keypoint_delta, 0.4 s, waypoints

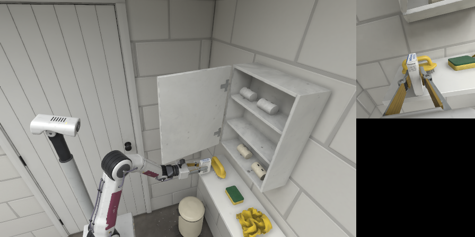R 164 845 790, 93 16 33, 33 0 -94, 25. Camera 1979, 0 53 85, 100 -1 0

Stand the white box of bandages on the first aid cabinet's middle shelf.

R531407373486501520492500532
